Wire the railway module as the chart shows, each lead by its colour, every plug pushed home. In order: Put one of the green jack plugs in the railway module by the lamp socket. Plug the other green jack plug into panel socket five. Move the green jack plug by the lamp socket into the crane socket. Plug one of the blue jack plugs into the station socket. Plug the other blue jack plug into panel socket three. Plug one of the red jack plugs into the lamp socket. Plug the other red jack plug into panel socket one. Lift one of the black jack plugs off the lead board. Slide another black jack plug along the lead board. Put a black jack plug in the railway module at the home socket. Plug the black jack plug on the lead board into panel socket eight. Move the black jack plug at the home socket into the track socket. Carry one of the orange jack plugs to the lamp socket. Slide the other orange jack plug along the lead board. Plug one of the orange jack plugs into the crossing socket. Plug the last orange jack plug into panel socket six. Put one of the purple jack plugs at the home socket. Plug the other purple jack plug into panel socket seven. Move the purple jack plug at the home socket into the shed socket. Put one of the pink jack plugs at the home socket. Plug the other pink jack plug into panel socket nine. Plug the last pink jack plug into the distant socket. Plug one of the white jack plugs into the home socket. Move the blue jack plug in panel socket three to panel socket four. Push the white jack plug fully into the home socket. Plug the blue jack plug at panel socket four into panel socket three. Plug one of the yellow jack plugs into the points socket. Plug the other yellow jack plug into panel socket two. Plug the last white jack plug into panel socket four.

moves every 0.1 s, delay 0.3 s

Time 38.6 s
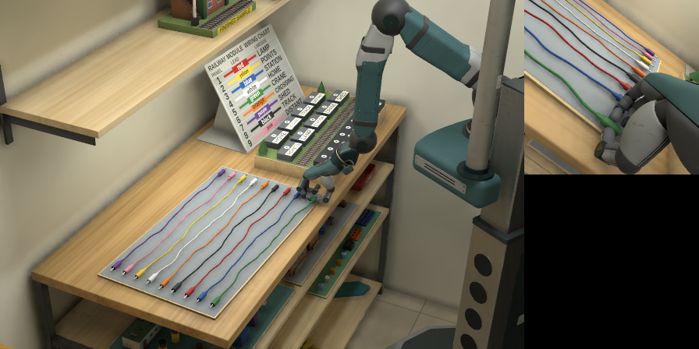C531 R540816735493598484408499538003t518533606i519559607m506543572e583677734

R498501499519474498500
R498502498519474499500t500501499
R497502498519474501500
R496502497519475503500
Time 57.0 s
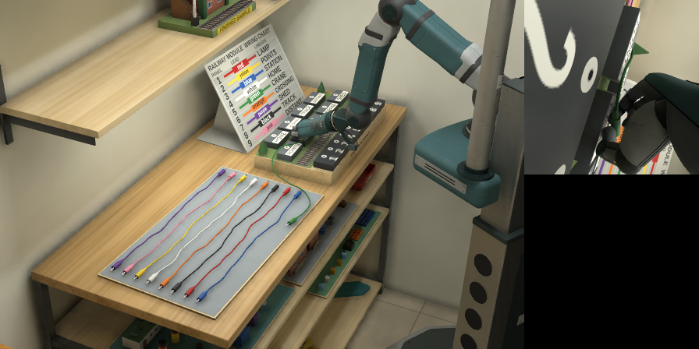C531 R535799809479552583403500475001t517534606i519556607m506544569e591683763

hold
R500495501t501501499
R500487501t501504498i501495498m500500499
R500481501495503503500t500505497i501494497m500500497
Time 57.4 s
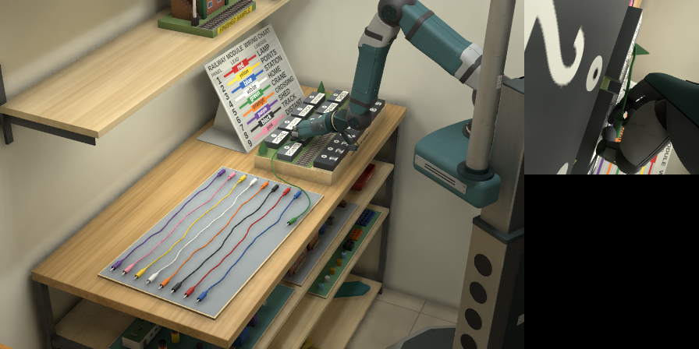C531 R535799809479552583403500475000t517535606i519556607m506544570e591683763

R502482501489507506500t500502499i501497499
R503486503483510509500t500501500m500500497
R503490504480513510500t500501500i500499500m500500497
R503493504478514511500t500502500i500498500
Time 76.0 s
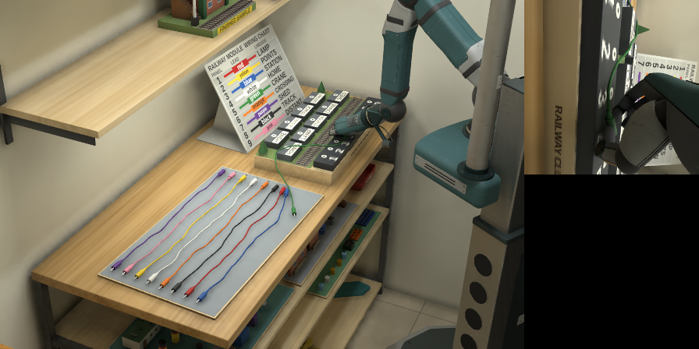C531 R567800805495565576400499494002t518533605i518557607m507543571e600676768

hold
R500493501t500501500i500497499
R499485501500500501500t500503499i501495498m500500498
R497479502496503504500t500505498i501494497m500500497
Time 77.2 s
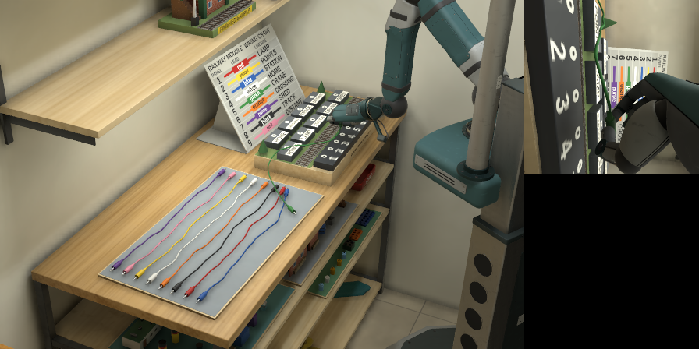C531 R562791807490574566403478511002t518534606i519557607m507544566e606668763

R489497504478516515500i501497499
R489497505479516515500i501496498
R489498505479516515500t500503498m500501499
R489498504479516515500t501504498i501495497
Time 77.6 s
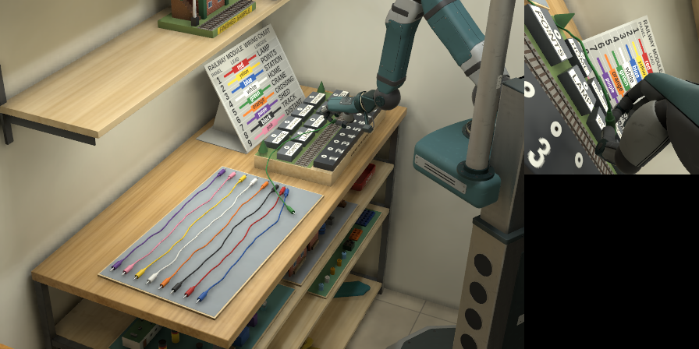C531 R557790808485589542415466541002t518534606i519557607m507544565e607666763

R489498504479517514500t501505497i501494497m500501498
R489497504479517514500
R489498504479517514500
R489498504480518515500t501507497i501492496
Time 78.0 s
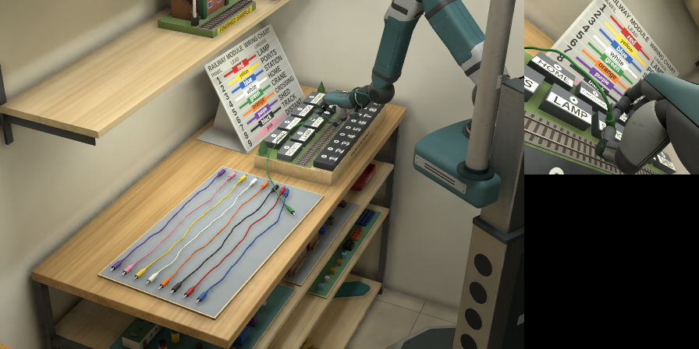C531 R552790808472594519436467569002t518534606i519557607m507545564e608666763

R489499504480518514500
R490499504482516513500
R491500503484514511500
R493504502487512509500
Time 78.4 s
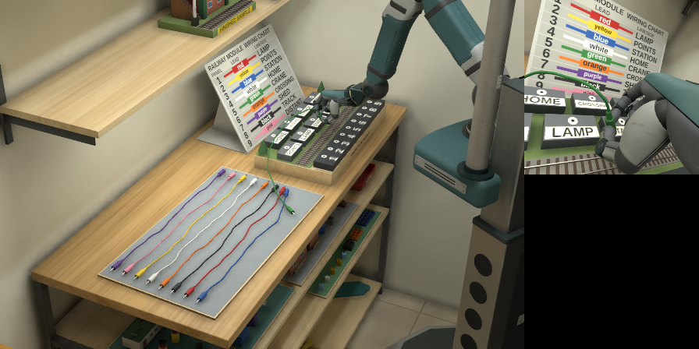C531 R547789809455589501462480590002t518534606i519556608m507545563e607667763

R495508502489510507500t500504498i500495498
R497506502494506504500t500502499i500496499
Rm500499501
Rm500499502
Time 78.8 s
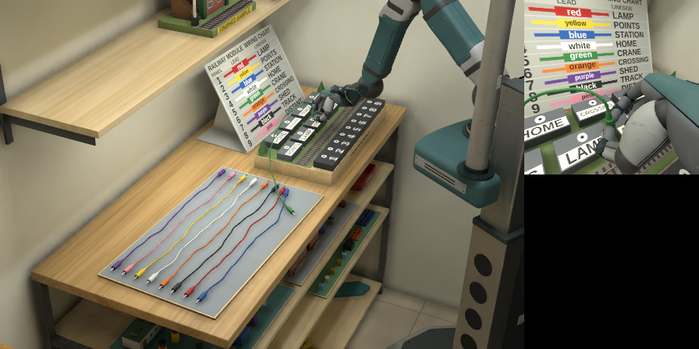C531 R543789810441581492482497598002t518534606i519556608m507545563e605669764

hold
hold
R493502499501501505500
R487504498501502509500
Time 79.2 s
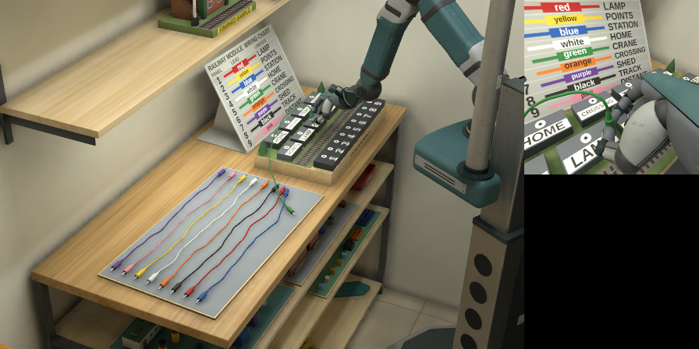C531 R542790810439579491486500599002t518534606i519556608m507544564e605669765

R484506497501502511500t501503498i501496497
R484505497501502512500
R485506497501502511500i500496498
R487507498501501510500t500503499m500500501
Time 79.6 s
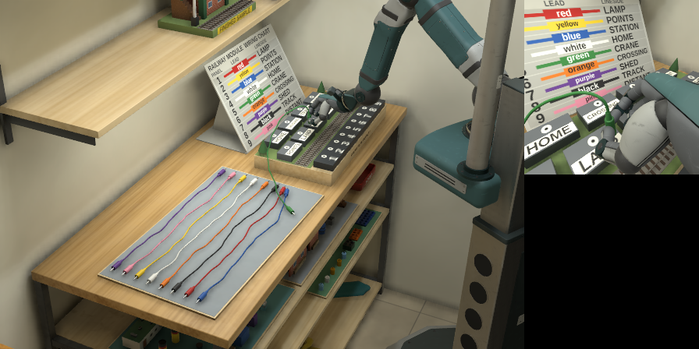C531 R537792810431572494488498599002t518534606i519556608m507544564e602673766

R492507499
R497506500
R500505500500500501500
R501505499
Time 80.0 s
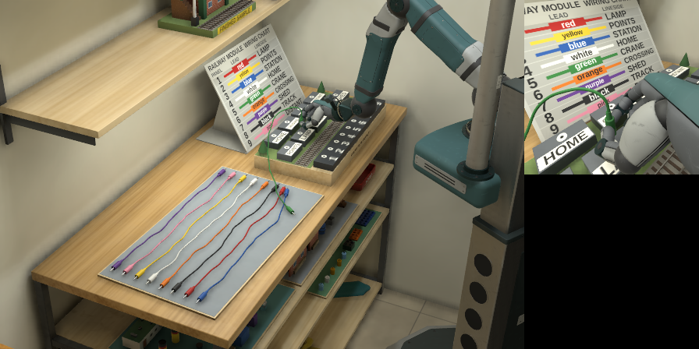C531 R532794809422563496490495599002t518534607i518556608m507544565e597680768

R500506500
R500505500
hold
hold
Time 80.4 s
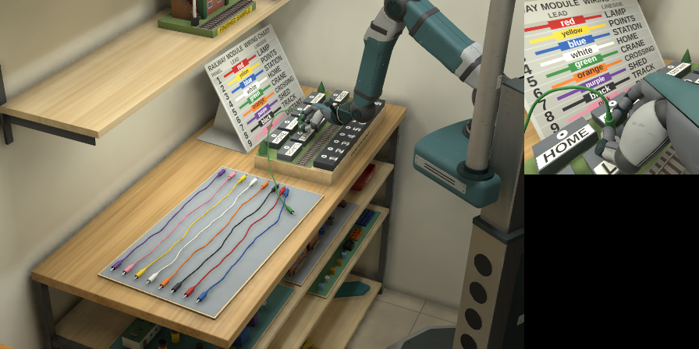C531 R532796809422562496490495599002t518534607i518556608m507544565e595682769

Rt500504498i501495498m500500499
Rt500505497i501495497
Rt501507496i502493496
Rt501513493i502488492
Rt502516491i503485490
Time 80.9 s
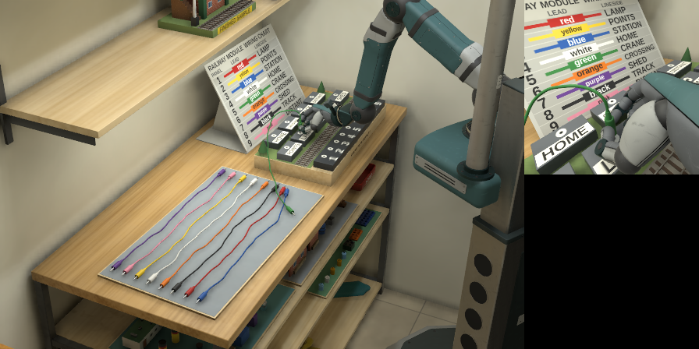C531 R532797809422562496490495599002t518534606i519556608m507544565e595683769

Rt501515492i501486491m500501499
R500501501t501517491i500485491
R500503500t502515492i502487492m500500499
R501504500t502517490i503485490
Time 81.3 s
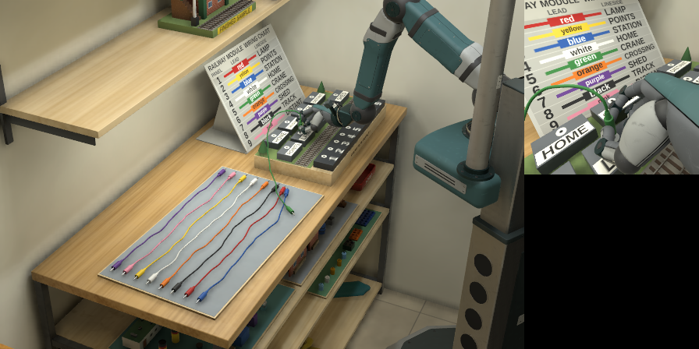C531 R532797809422562496490495599001t519534606i521555607m507544564e595683769

R501506499t502518489i504483488
R501507499t501519489
hold
R501502499
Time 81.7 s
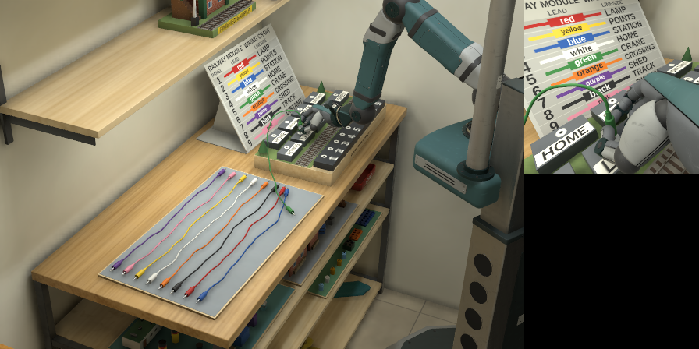C531 R532797809422562496490494599001t519535606i519556608m507545563e595684769

hold
hold
R501503499
R501504499
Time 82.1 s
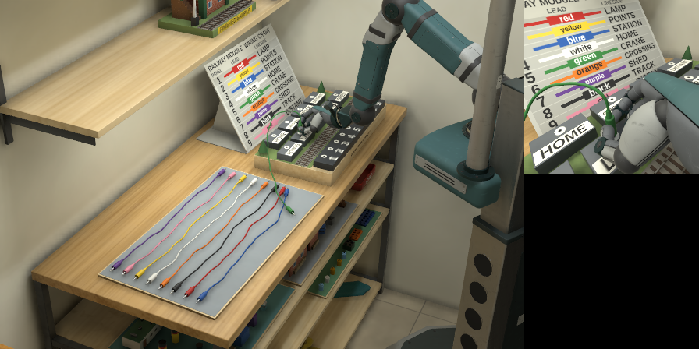C531 R532798809422562496490494599000t519535606i519556608m507545563e595684769

R501505499
R501506499
R501507498
hold
R501505499
R501503499
hold
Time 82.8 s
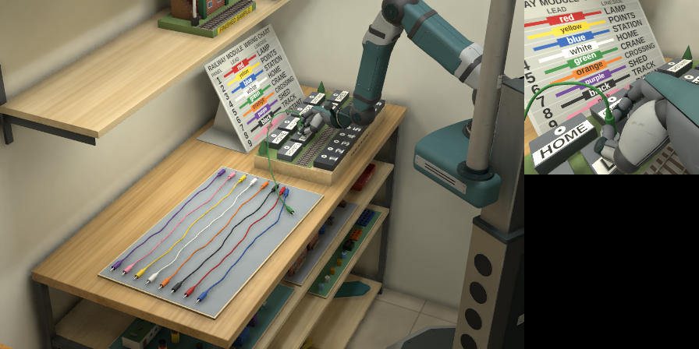C531 R531798809422562496490494599000t520535606i519556608m507545563e594685769

R501503499
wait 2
R501502499t500510495i502490494
Rt500501500i500499500
R501501499t500498500i500502500
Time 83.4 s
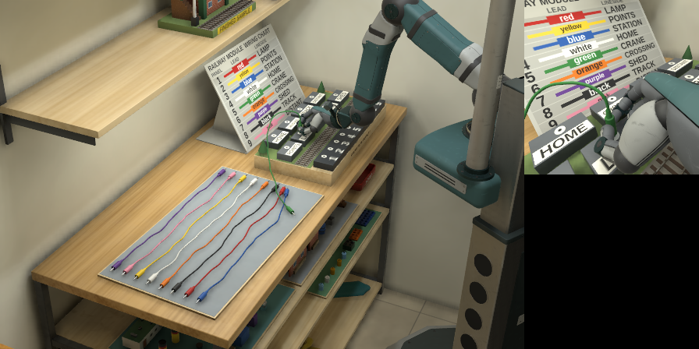C531 R532798809422562496490494599000t520535606i519556608m507545563e594685769

R502499499t500496500i499504500
R505494500500501500500t499493500i499509499m500499503
R509488501t498493501i499509500m500499506
R513482501500502500500t498498500i499505500
R515477502500502500500t499501500i500501500m499500506
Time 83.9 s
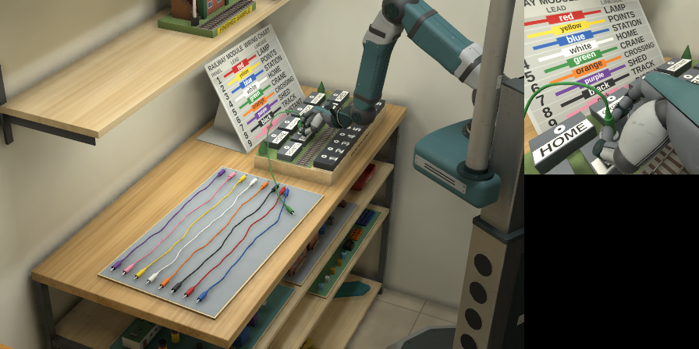C531 R533797809422562496491495599007t520530606i518561608m507544564e595683769

R520469502500503500500i500499500m499500505
R524461501500503499500m500500504
R522456492502499496500m500500502
R514456482505494492500m500500501
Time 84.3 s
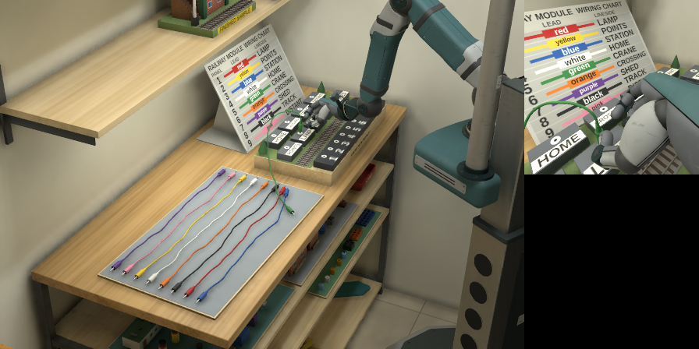C531 R539788810422562499494495600011t518528606i517566608m506543572e601674767

R501463468508487487500m500500501
R489473457511480483500
R483486452512476482500
R481495451512475482500
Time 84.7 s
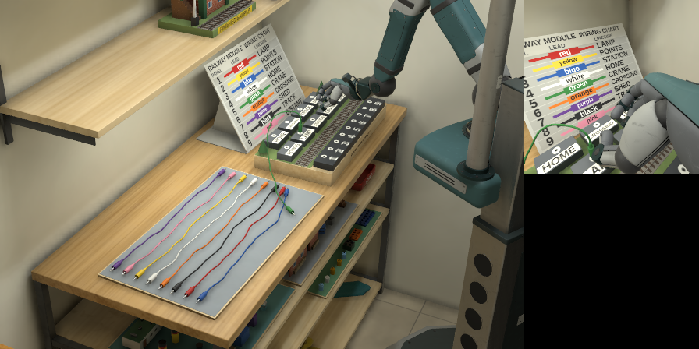C531 R545771803429570498486489598011t518529606i517565608m506543574e614658755

R481502451512475483500
R480506451513474484500
R480510451513474485500
R480512451513473486500
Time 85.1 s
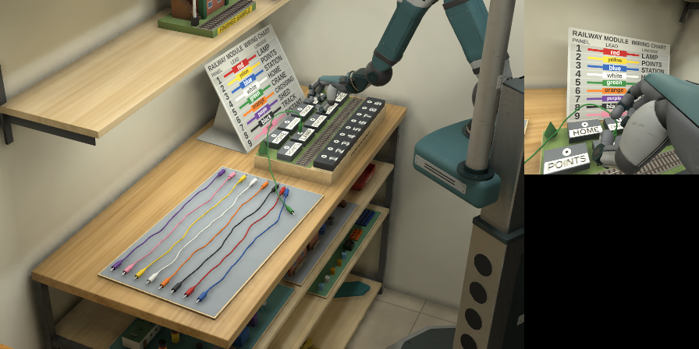C531 R540768784452587491450481584011t518529606i517565608m506543574e617652744

R481512451513473487500
R481512451513473488500
R482512451513473488500
R482512452513472489500
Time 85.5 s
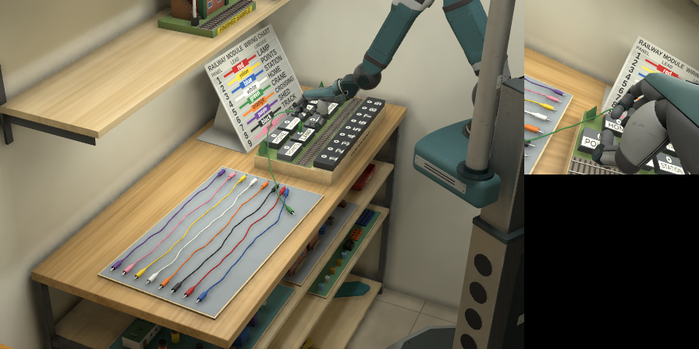C531 R533773765473596495419481556011t518529606i517565608m506543574e613652738

R482513451513472490500
R482514451513472491500
R483519452513472492500
R485526453512474493500
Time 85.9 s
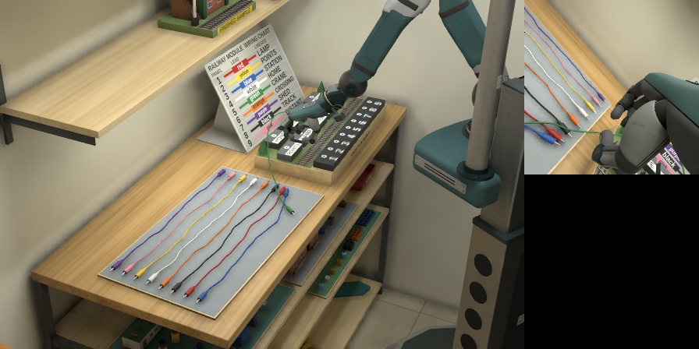C531 R527778747489599507402488517011t518529606i517565608m506543574e608654732

R490533461508480495500
R495538471505487497500
R500542480502493499500
R502542485500496500500
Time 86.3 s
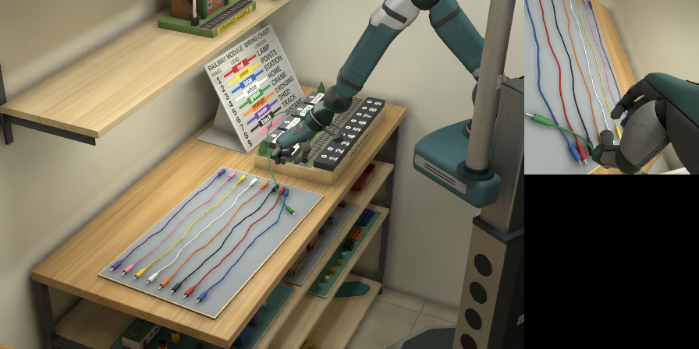C531 R521790730495598521402500479011t518529606i517565608m506543574e598661726

R502527491
R501510496
hold
hold
